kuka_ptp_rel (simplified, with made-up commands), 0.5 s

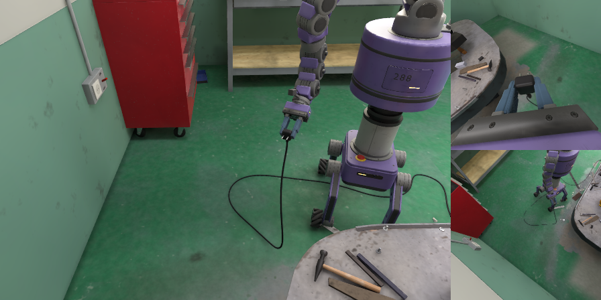R joints 92 28 -22 28 147 24 -2, 359 -381 233, 81 -17 -56, -24 -97 -7, 35. Torso joints 65. Base. Camera 1331 -299 906, -74 -26 -62, -32 95 -2

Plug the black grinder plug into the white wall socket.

PTP_REL {A1 -1.94, A2 0.17, A3 6.86, A4 0.67, A5 -2.95, A6 1.34, A7 -7.27}
GRIP(25.5)
